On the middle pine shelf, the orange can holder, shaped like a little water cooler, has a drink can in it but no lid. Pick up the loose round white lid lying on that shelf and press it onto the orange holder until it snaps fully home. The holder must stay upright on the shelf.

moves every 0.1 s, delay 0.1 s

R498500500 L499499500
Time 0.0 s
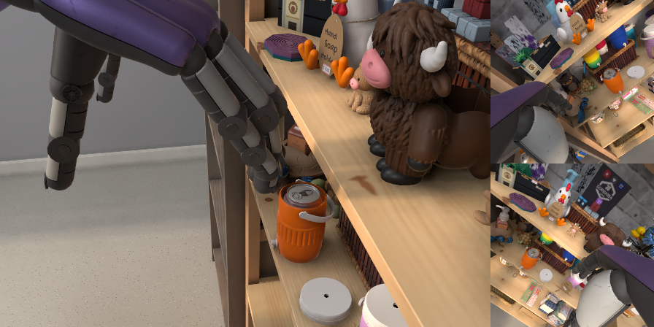C531 R476563355500600500599500516168t526482716i537682718m507683719r478684713l451681680e419534238 L459586456500600500401500484168t526519716i537318718m507317719r478316713l451319680e412519570

R498499500i499500500m500497500
Ri496500500m500466497r500482502l500496502
Ri493500499m501423474r501428488l503461511
Ri492500499m503408433r503398448l510407492
Ri494501499m503436427r504417408l513397443
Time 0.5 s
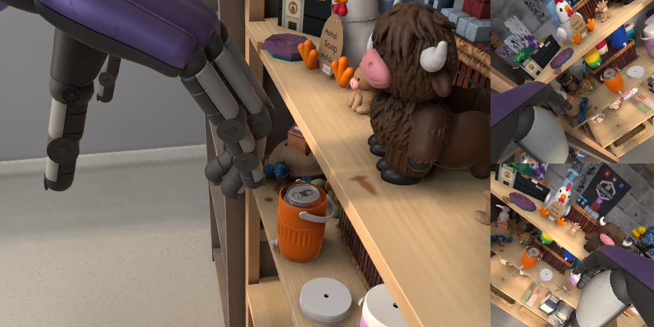C531 R476563355500600500599501516143t526481716i531682718m507619702r478628708l453652690e419534237 L459586456500600500401500484168t526519716i537318718m507317719r478316713l451319680e412519570

Rm503475450r503465422l508438421
Ri499500500r501495461l502485441
Rm501499490l500501479
Rm500500492r501500497l501502493
R499499500500499500500t500505501i500488502l501501495
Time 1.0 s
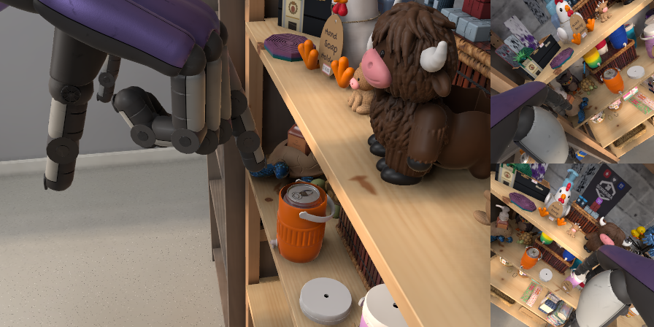C531 R476563355500600499599500516122t526481716i527683717m511576635r482570617l462567609e419534237 L459586456500600500401500484168t526519716i537318718m507317719r478316713l451319680e412519570

R499502501499496498500t500512501i500481502r500500499
R500506502499493497500t500513501i500484501
R501510503498490495500t500513500i500488500
R502512504498487493500t500513500i500487500
R502514505498485493500t500513500i500487500
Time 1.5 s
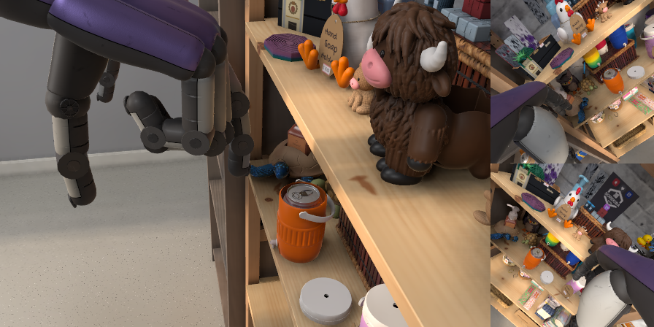C531 R478566356506600496596496529093t527499718i527659719m511576630r483570616l463568605e418537236 L459586456500600500401500484168t526519716i537318718m507317719r478316713l451319680e412519570

R503515505498484492500t500513500i500494500
R504516505498484492500t500505500
R504517504498484492500t500510500i500488500m500500498r500500498l501501498
R504517504499484491500t500503500i500497500m500500501r500501500l501500500
R505517504499484491500i500499500m500500501r500500501
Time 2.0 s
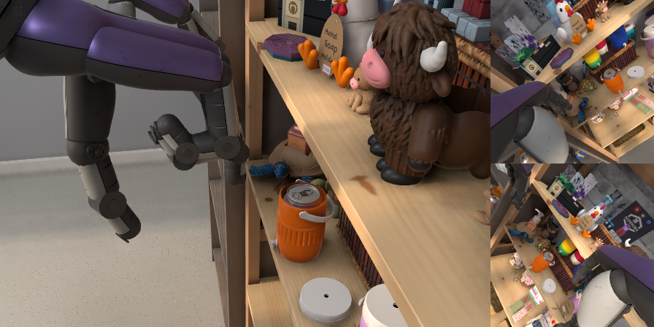C531 R481575358521597493581486557068t527515718i527644719m511576629r483570615l463569604e414546230 L459586456500600500401500484168t526519716i537318718m507317719r478316713l451319680e412519570

R505517504499484491500t500501500r500500501e487520487
R506518504500484491500i500501500
R506518504500484491500
R506519503500484490500
R507519503500485490500
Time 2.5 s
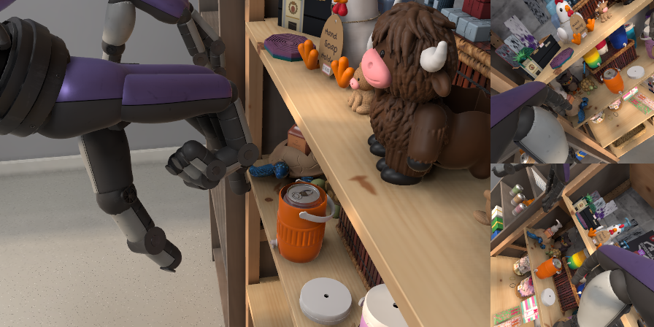C531 R487585361539592498556478580068t527517718i527646719m511576630r483570616l463568605e405556223 L459586456500600500401500484168t526519716i537318718m507317719r478316713l451319680e412519570

R508519504500485490500
R508519504499485489500 L498499500
R508521504499485489500
R509522504500486489500
R510522504500486489500
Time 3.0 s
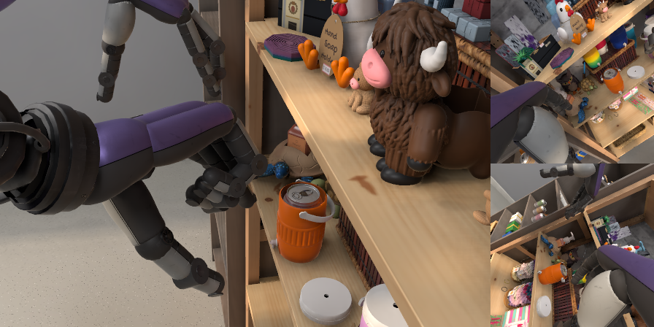C531 R493596364556583507526474593068t527517718i527646719m511576630r483570616l463568605e397565218 L459586456500600500401500484168t526519716i537318718m507317719r478316713l451319680e412519570

R511522503499486489500
R512523504499486488500
R513524504498487488500
R513525504498487488500
R514525505498488487500
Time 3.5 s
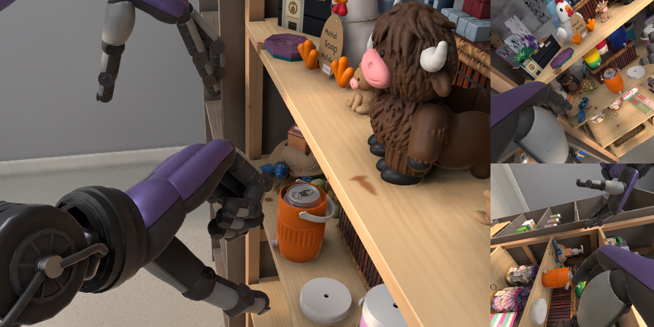C531 R500606367568571519498475597068t527517718i527646719m511576630r483570616l463568605e392570216 L459586456500600500401500484168t526519716i537318718m507317719r478316713l451319680e412519571

R515527505497489487500
R515528506496489486500e522507510
R516528507495490486500e524506510
R517528506495491487500
R515527507494492488500
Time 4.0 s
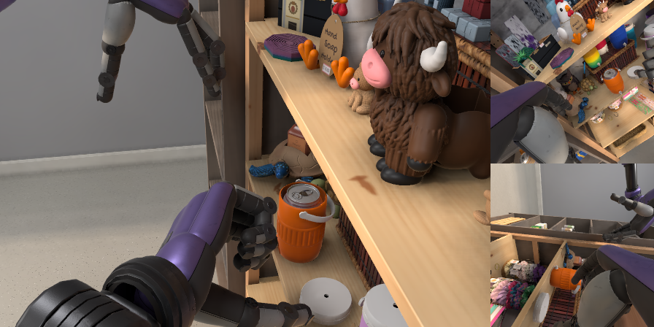C531 R511621372579551533469488594068t527517718i527646719m511576630r483570616l463568605e395574217 L459586456500600500401500484168t526519716i537318718m507317719r478316713l451319680e412520570

R513522506495494489500
R509515504496497492500
R503507502
R499501500499500500500 L498499499
hold
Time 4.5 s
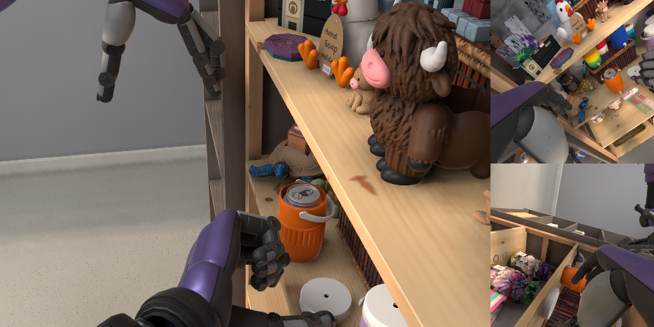C531 R517630374583542536460500592068t527517718i527646719m511576630r483570616l463568605e401578220 L459586456500600500401500484168t526519716i537318718m507317719r478316713l451319680e412520570

R499499500
hold
R500500501
R504503503
R510507505
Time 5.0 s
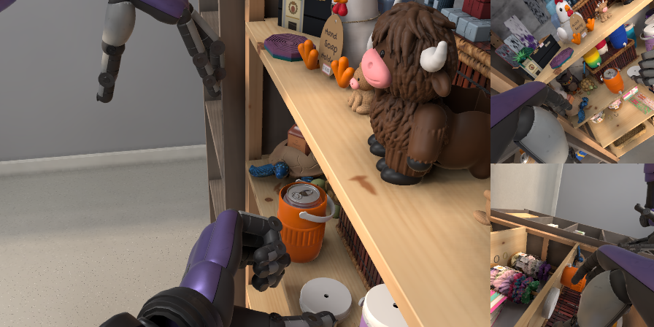C531 R518630374583542536460500592068t527517718i527646719m511576630r483570616l463568605e401578220 L459586456500600500401500484168t526519716i537318718m507317719r478316713l451319680e412520570

R514511507
R516514508
R514514507
R511513505
R506511504e517509511
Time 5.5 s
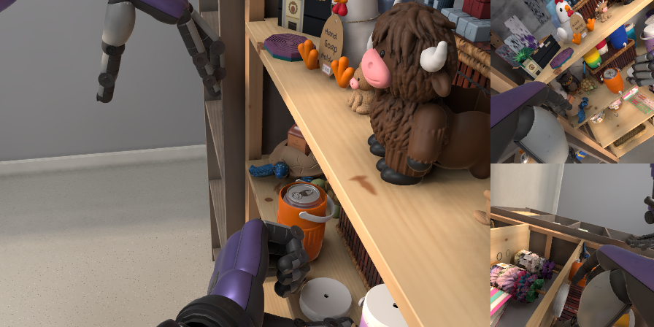C531 R526638378583543536460500592068t527517718i527646719m511576630r483570616l463568605e409581224 L459586456500600500401500484168t526519716i537318718m507317719r478316713l451319680e412520570

R502508502e514505509
hold
R498500500
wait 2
Rt501505500i500495500
hold
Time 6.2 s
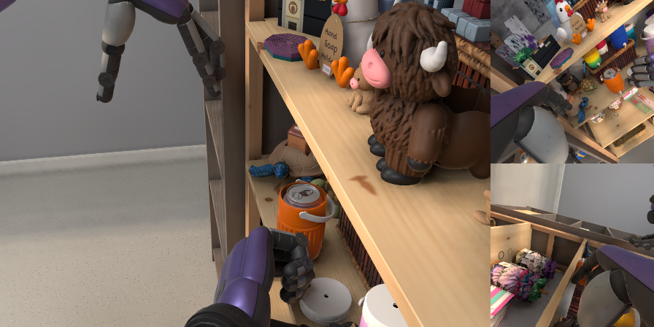C531 R528641378583542536460500592068t526517718i527647719m511576630r483570616l463568605e411582226 L459586456500600500401500484168t526519716i537318718m507317719r478316713l451319680e412520570

Ri500495500
Rt501505500i500495500
Ri500495500
Rt501504500i500495500
Rt501504500i500495500
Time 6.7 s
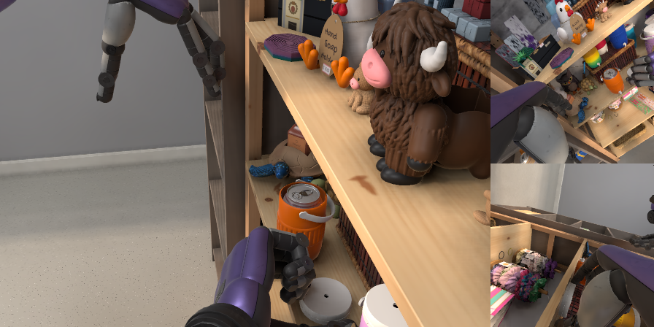C531 R528641378583542536460500592058t526523717i526639719m511576630r483570616l463568605e411582226 L459586456500600500401500484168t526519716i537318718m507317719r478316713l451319680e412520570

Rt500504500i500495500
Rt500504500i500495500
Rt501504500i500495500
Rt501504500i500495500
Rt501504500i500495500
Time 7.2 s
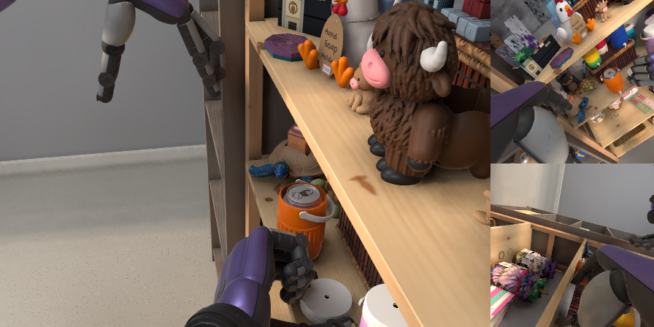C531 R528641378583542536460500592051t525527717i526633719m511576630r483570616l463568605e411582226 L459586456500600500401500484168t526519716i537318718m507317719r478316713l451319680e412520570

Rt501504500i500495500
Rt501509499i501491498m500500499r500500499l500500499
Rt502525496i503476495m500500495r500501495l500501496
Rt504540492i505462490m500499494r500500495l501501495
R498496501t504542490i505460489m500500494r500500495l502501495
R498488501t504544490i505457489m500500494r500500495l501501496
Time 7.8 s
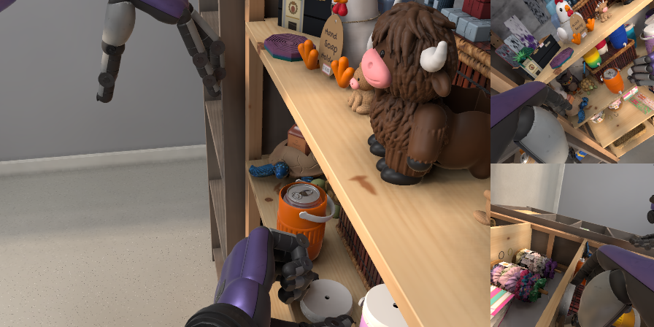C531 R528641378583542536460500592044t526531717i527628719m511576625r483571611l463569601e411582226 L459586456500600500401500484168t526519716i537318718m507317719r478316713l451319680e412520570

R498477502500501500500m500500494r500501495l501501496
R498464502500502500500i505457488m500500495r500501495l500501496
R498456502499503500500m500500495r499501495l500501496
R498451502499504500500m500500495r499501495l500501496e511481507
R497450507500504500500m500501495r499501495l500501496e514483509
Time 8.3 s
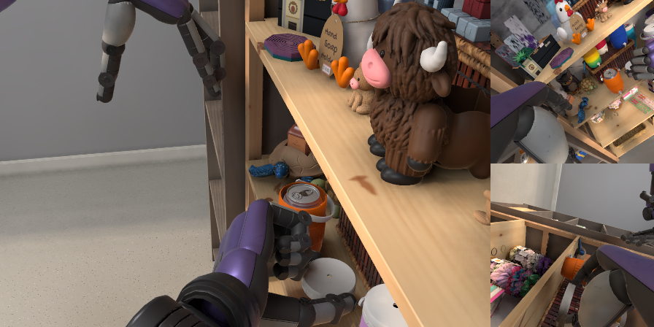C531 R528627378584542534463500593044t526532717i527628719m511576617r483571604l463571594e410576225 L459586456500600500401500484168t526519716i537318718m507317719r478316713l451319680e412520570

R494454517500503500500
R491465528500503500500m500502497r500502498l500502497
R489479538500503499500
R487492543501503499500m500502498r499503499
R486500545501502499500
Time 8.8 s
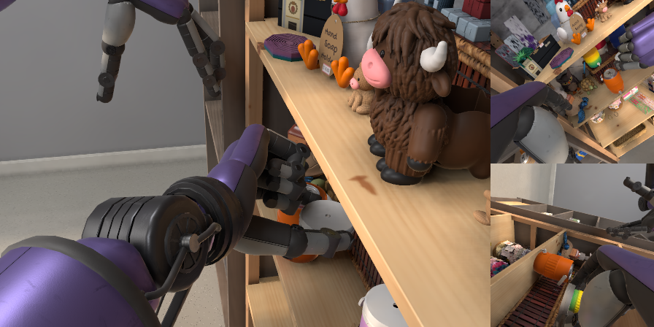C531 R525606389586544527469501595045t526532717i527628719m511578610r483573599l461573589e418570230 L459586456500600501401500484168t526519716i537318718m507317719r478316713l451319680e412519570

R487504544501501498500
R488505537501501498500
R490504528
R493502516
hold
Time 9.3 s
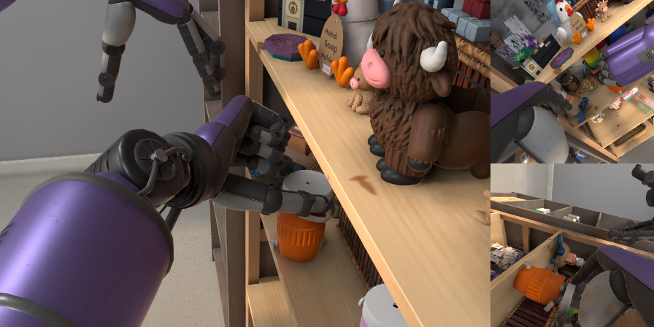C531 R521607409587543522475501597045t526532717i527628719m511579609r482575598l461574589e435576244 L459586456500600500401500484168t526519716i537318718m507317719r478316713l451319680e412519570

hold
R497501500501499500500
hold
hold
R499499500
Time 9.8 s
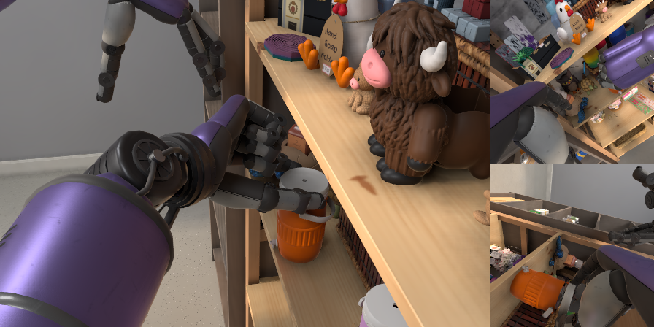C531 R520608410587542524474500596045t526532717i527628719m511579609r482575598l461574589e436578244 L459586456500600500401500484168t526519716i537318718m507317719r478316713l451319680e412519570

hold
R498499500e505498505
hold
hold
R498499500
hold
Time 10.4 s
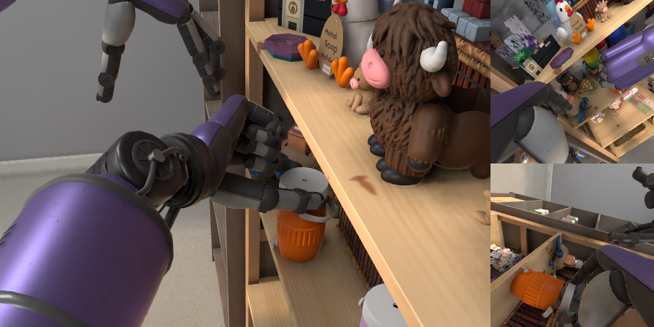C531 R520608410587542524474500596045t526532717i527628719m511579609r482575598l461574589e435577244 L459586456500600500401500484168t526519716i537318718m507317719r478316713l451319680e412520570

hold
R498502500
R498505500
R498506500
R499506501
R498505501
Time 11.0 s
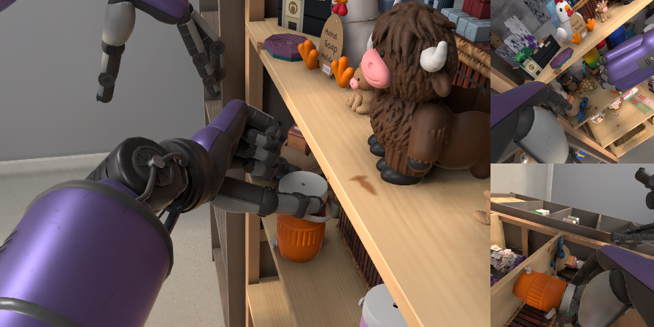C531 R520610410587542524474500596045t526532717i527628719m511579609r482575598l461574589e435578244 L459586456500600500401500484168t526519716i537318718m507317719r478316713l451319680e412520570

R498505500
R498507500
R499509500
R499511500
R499512500
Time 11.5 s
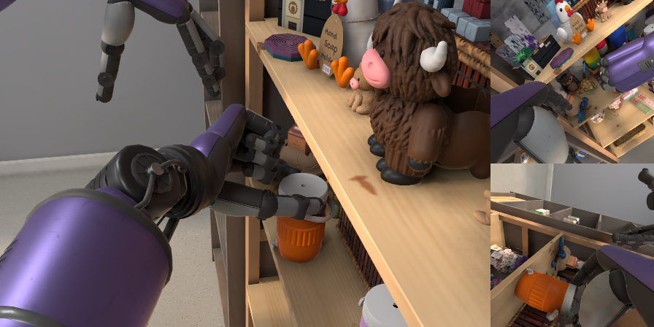C531 R520611410588541524473500596045t523532717i525628719m511579609r482575598l461574589e435580244 L459586456500600500401500484168t526519716i537318718m507317719r478316713l451319680e412520570

R499512500
hold
R499508500
R499504500
R500500500
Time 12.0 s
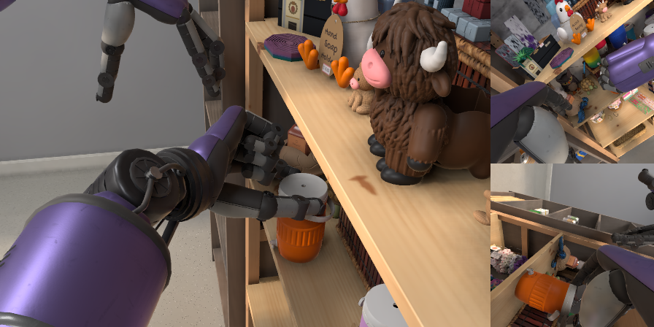C531 R520611410588541525474499596045t522532717i525628719m511579609r482575598l461574589e435581244 L459586456500600500401500484168t526519716i537318718m507317719r478316713l451319680e412520570

R499497500
R499496500
R499494500
hold
Rt502544489r500501499
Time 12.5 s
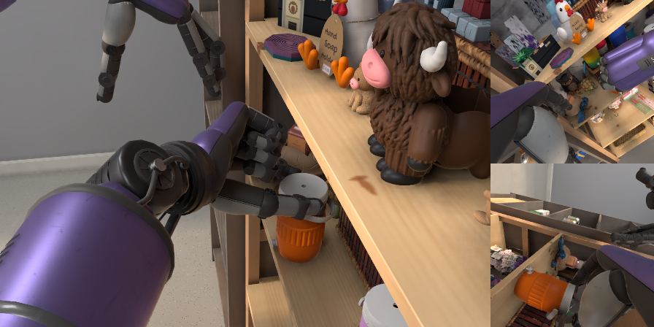C531 R520610410587542524473500596046t526532718i527628719m511579609r482575598l461574589e435579244 L459586456500600500401500484168t526519716i537318718m507317719r478316713l451319680e412520570

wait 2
Rt501540491i505459489
R498500500t500520497i502480496
R498502500t500499500i499500500l500500501
Rt500498500i500501500l500500501
Rt500498500i500503500l501500500
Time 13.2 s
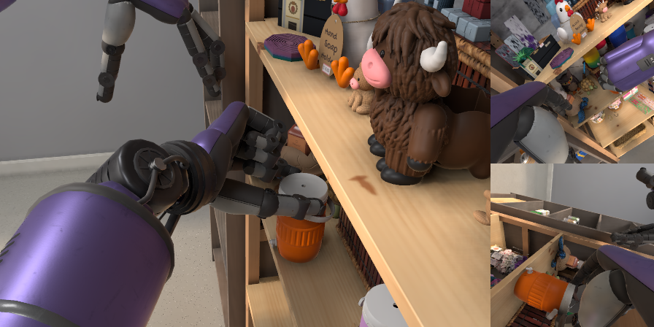C531 R520610410587542524473500596047t526531718i526629719m511579609r482575598l461574589e435579244 L459586456500600500401500484168t526519716i537318718m507317719r478316713l451319680e412520570

Rt500497500i500503500l501500500
R497500500t500493500i500508500m500498506r500497504l501498503
R492499498t500490500i500512500m500497512r500498507l501498505
R485498496t500493500i500509500m500497513r501495508l502496510
R476495493t500498500m500500511r501498510l500498505
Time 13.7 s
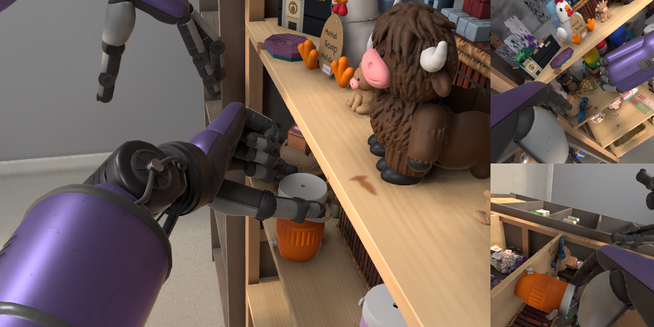C531 R519610410587542524473500596059t526523718i526639720m511577616r482573602l461572592e435579244 L459586456500600500401500484168t526519716i537318718m507317719r478316713l451319680e412520570

R469495490m500500508r500500507l500499503
R465495486r499501506l501500503e487496487
R465496484m500500503r499500504l501500503
R471496484l501500503
R479499487r500499502l500500503
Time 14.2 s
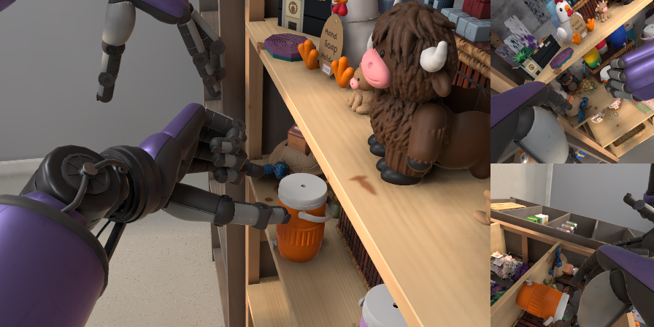C531 R503608404588541524473500596063t526520718i526643719m511576629r483571614l462569600e426578236 L459586456500600500401500484168t526519716i537318718m507317719r478316713l451319680e412519570

R489500493
Rr500500501l501499502
hold
Rl501499501
hold
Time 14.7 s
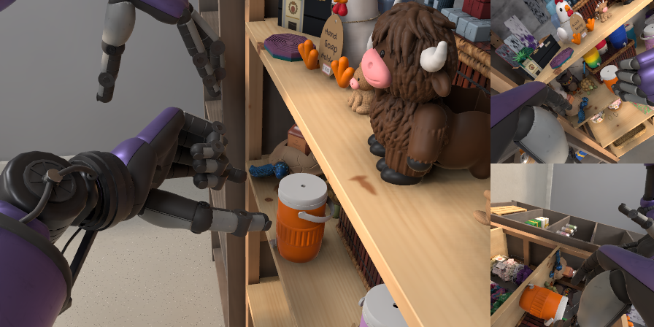C531 R497608400588542524473500596063t526520718i526643719m511576630r483570616l463568604e422577232 L459586456500600500401500484168t526519716i537318718m507317719r478316713l451319680e412519570

hold
hold
hold
hold
hold
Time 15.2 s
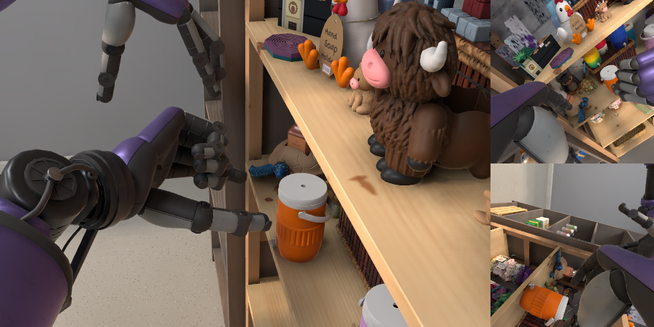C531 R497608400587542524474500596063t526520718i526643719m511576630r483570616l463568604e422577232 L459586456500600500401500484168t526519716i537318718m507317719r478316713l451319680e412519570

hold
hold
hold
hold
hold
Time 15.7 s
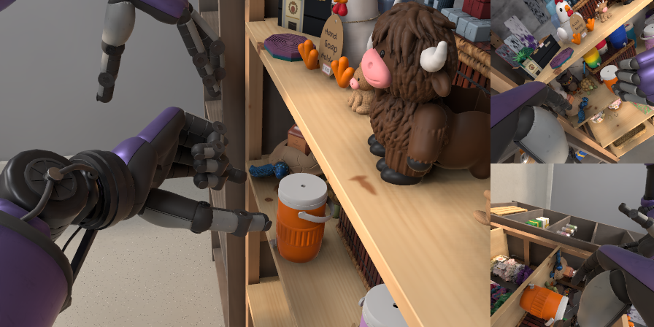C531 R497608400587542524474500596063t526520718i526643719m511576630r483570616l463568604e422577232 L459586456500600500401500484168t526519716i537318718m507317719r478316713l451319680e412519570

done
